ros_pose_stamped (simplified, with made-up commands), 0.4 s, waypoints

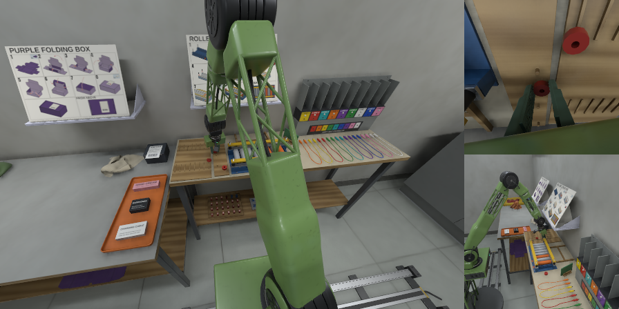R 755 180 9, 22 6 -97, -26 97 0, 27. Base. Camera 23 182 627, 74 -11 -66, -15 -99 0
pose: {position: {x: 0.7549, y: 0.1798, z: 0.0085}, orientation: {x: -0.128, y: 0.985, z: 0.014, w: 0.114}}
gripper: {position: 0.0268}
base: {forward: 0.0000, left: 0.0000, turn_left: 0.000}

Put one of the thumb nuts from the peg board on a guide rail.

pose: {position: {x: 0.7235, y: 0.1702, z: 0.0577}, orientation: {x: -0.166, y: 0.979, z: 0.019, w: 0.114}}
gripper: {position: 0.0180}
base: {forward: 0.0000, left: -0.0001, turn_left: 0.000}
